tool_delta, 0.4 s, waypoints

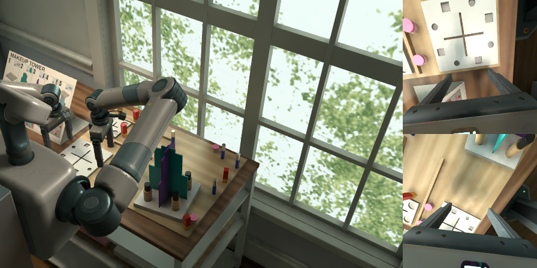R -321 1251 1354, 3 100 -1, -17 0 -98, 110. L -542 1326 1489, 0 100 0, -50 0 -86, 110. Base. Camera 1372, 3 64 77, 100 -5 0

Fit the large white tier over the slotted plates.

R474487549499498537500 L500500500 B500500500
